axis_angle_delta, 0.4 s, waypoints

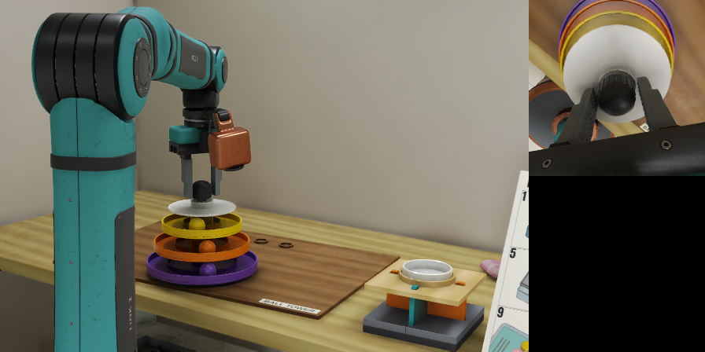R 472 398 165, 0 0 -100, 99 -15 0, 44. Camera -343 -861 507, 59 78 -21, 80 -61 1

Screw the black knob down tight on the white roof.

position: 0.0 0.1 0.1; rotation: 0.01 0.00 1.00 60.4
